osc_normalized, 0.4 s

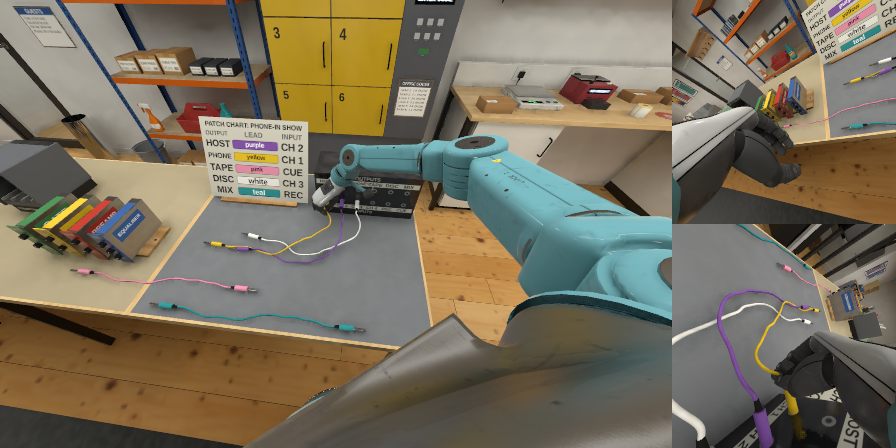R 594 -260 923, 26 -19 -95, 14 98 -15, 0, tips 16 49 121, 23 53 126, 5 52 125. L 427 399 1123, 0 0 -100, -100 0 0, 24, tips 15 -28 124, 24 -67 126, 7 -66 125. Base. Head -28 48. Camera 109 -36 1450, 59 -31 -75, -47 -88 0

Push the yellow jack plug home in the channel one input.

[0.021, -0.016, 0.003, 0.000, 0.000, 0.000, 1.00, -0.001, -0.008, 0.008, 0.004, -0.003, -0.001, 0.000, 0.000, 0.000, 0.000, 0.000, 0.000, 0.000, 0.000, 0.000, 0.50, 0.000, 0.000, 0.000, 0.000, 0.000, 0.000, 0.000, 0.000, 0.000, 0.000, 0.000, 0.000, 0.000, 0.000]
